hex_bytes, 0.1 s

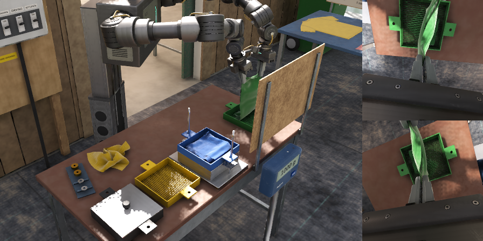R 295 819 1586, 28 94 20, 62 -2 -78, 3. L 387 819 1658, -5 100 -7, -62 3 79, 5. Base. Camera 1049, 0 55 83, 100 -1 0

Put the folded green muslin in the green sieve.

7EF84C8567E68007D3FFF7F27BF8508297FE7C6FFF800800800
